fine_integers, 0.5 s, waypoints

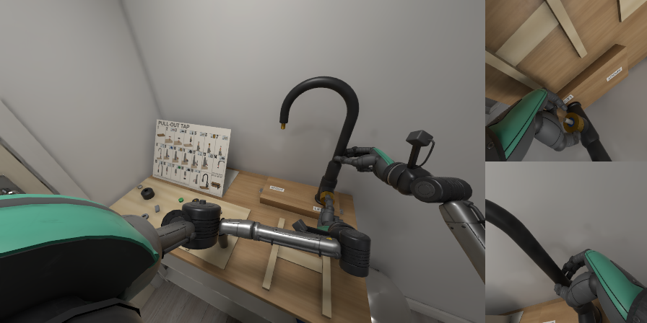R 629 23 1034, 15 90 -40, 99 -16 1, 19, tips 23 31 123, 23 66 125, 6 64 125, -10 43 56, -22 42 51. L 538 19 903, 98 18 0, 1 -8 100, 32, tips 21 -15 124, 14 -79 125, 6 -44 66, -10 -41 58, -22 -41 52. Base. Head 32 31. Camera 119 48 1340, 67 46 -59, 53 -84 -5
62856,2298,103391,-16429,-14141,-10880,1881,2283,3085,12330,2298,6557,12541,596,6374,12468,-986,4307,5620,-2176,4185,5061,53835,1938,90259,11800,13075,14019,3172,2068,-1486,12429,1420,-7913,12545,638,-4403,6559,-1030,-4143,5755,-2236,-4099,5173,0,0,0,5662,5472

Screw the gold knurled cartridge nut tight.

62928,2398,103350,-16460,-14062,-10820,399,2750,6684,10531,2042,4738,11906,566,4749,11739,-1002,4290,5604,-2141,4186,5053,50930,1439,90195,11806,13088,14036,3788,1485,-1088,12428,1496,-8320,12536,637,-4388,7424,-1023,-4041,6549,-2107,-3929,5804,5,8,0,5658,5470
